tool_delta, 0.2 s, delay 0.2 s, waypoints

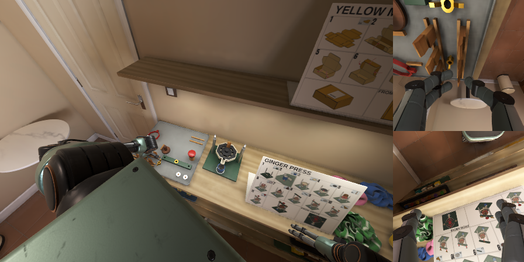R 447 669 18, 17 97 19, -75 0 66, 126, tips 0 -75 146, 12 74 147, -12 74 147. L -347 746 462, -47 85 25, -39 5 -92, 20, tips 0 19 145, 12 -18 146, -12 -18 146. Base. Head 41 48. Camera 1705, 0 74 67, 100 0 0

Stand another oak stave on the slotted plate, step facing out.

R500499500 L509501516500500500499t500498500i500502500m500502500 B500500500 E499500
